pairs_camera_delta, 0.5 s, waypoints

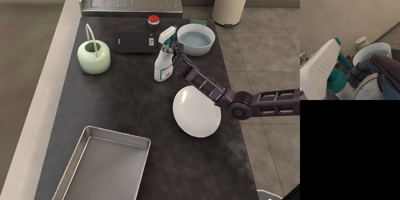R 76 -238 1231, -69 -30 66, 70 -50 50, 36, tips 13 14 105, 18 63 105, 4 62 105, -11 63 102, -23 74 92. Camera 996, 2 -63 -78

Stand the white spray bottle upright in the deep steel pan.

position x=-2 y=+1 z=-1 rotation rx=+0.0 ry=+0.0 rz=+0.0 grip=-23 thumb thumb_x=+0 thumb_y=+8 thumb_z=+0 index index_x=+0 index_y=-9 index_z=+0 middle middle_x=+0 middle_y=-5 middle_z=+0 ring ring_x=+0 ring_y=+0 ring_z=+0 little little_x=+1 little_y=+1 little_z=+0
